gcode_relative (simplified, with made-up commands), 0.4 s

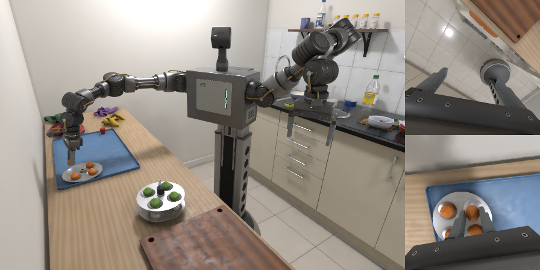R 696 -443 69, 20 -6 -98, -29 -96 0, 30. L 388 527 320, 0 0 -100, 0 -100 0, 110. Base. Camera 1187 655 643, -76 -52 -39, -57 82 0

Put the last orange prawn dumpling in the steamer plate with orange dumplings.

T1 G91 G1 X-0.1 Y-1.1 Z-35.4 A0.0 B0.0 C0.0 S44.0
